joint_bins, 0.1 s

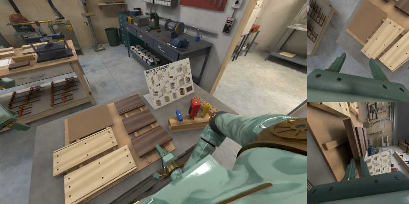R joints 41 35 -127 104 -5 -121 81, 315 -197 930, 96 -2 -28, 28 0 96, 15. L joints 82 47 -75 97 99 -101 14, 549 251 1210, 38 0 -93, -84 -41 -34, 70. Torso joints 512. Base. Head -30 45. Camera 93 -41 1552, 61 -35 -71, -50 -87 0

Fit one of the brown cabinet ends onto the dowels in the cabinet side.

131 129 126 134 131 124 128 0 128 128 128 128 128 128 128 162 128 128 128 128 128 128
